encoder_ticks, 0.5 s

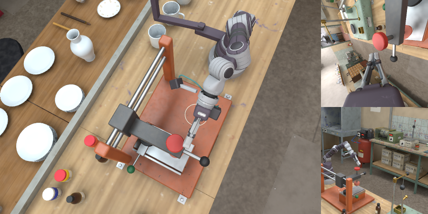R joints 3 41 36 34 49 41 42, 454 10 332, 78 -2 -62, -62 -13 -78, 0. Camera 541 33 849, -25 -23 -94, -46 88 -9
2085,2512,2456,2433,2601,2520,2527,0

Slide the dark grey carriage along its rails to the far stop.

2045,2566,2538,2533,2627,2420,2573,56
